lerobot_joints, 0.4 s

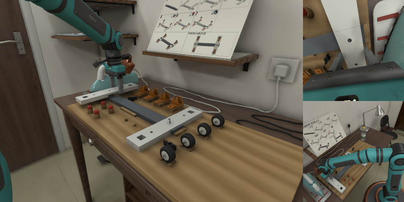R joints -53 6 108 0 65 32, 438 503 813, 0 0 -100, -37 93 0, 59. Camera 315 -322 1084, 32 87 -38, 94 -35 -2
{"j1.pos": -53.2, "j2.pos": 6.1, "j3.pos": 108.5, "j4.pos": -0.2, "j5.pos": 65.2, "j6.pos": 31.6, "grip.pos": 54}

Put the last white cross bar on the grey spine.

{"j1.pos": -53.1, "j2.pos": 6.5, "j3.pos": 109.1, "j4.pos": -0.1, "j5.pos": 64.3, "j6.pos": 31.5, "grip.pos": 45}
